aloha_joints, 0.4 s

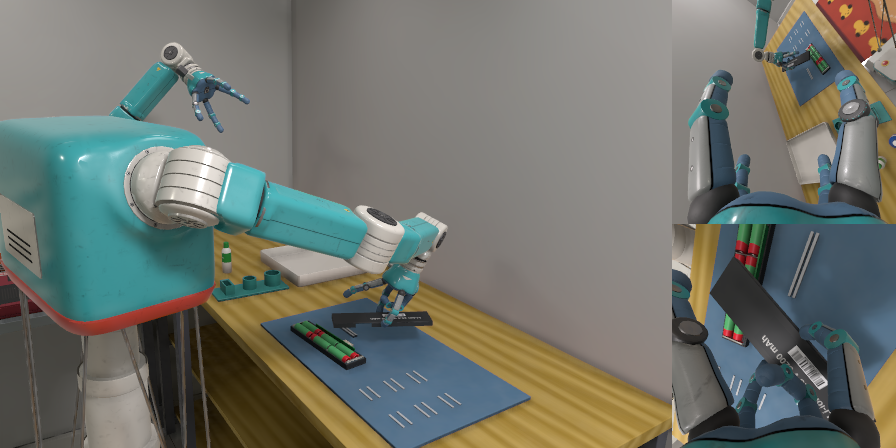R joints 62 30 -55 44 88 -93 59, 523 -223 81, -32 26 -91, 72 -56 -41, 67, tips 0 -98 106, 31 0 125, 0 -17 79, -30 0 124. L joints 56 64 -5 89 -61 97 -142, 460 297 507, 14 -81 -57, -97 0 -25, 126, tips 0 73 123, 73 0 123, 0 -73 123, -73 0 123. Torso joints 522. Camera -359 -981 619, 67 69 -27, 72 -69 1
[0.983, 1.118, -0.080, 1.552, -1.066, 1.685, -2.477, 1.00, 0.000, 0.073, 0.123, 0.073, 0.000, 0.123, 0.000, -0.073, 0.123, -0.073, 0.000, 0.123, 1.075, 0.518, -0.960, 0.773, 1.542, -1.615, 1.030, 0.53, 0.000, -0.098, 0.106, 0.031, 0.000, 0.125, 0.000, -0.017, 0.079, -0.030, 0.000, 0.124, 0.522]

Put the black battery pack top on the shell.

[0.982, 1.118, -0.080, 1.552, -1.066, 1.685, -2.477, 1.00, 0.000, 0.073, 0.123, 0.073, 0.000, 0.123, 0.000, -0.073, 0.123, -0.073, 0.000, 0.123, 1.141, 0.406, -1.059, 0.734, 1.457, -1.729, 0.598, 0.53, 0.000, -0.098, 0.105, 0.018, 0.000, 0.121, 0.000, -0.017, 0.079, -0.017, 0.000, 0.120, 0.522]
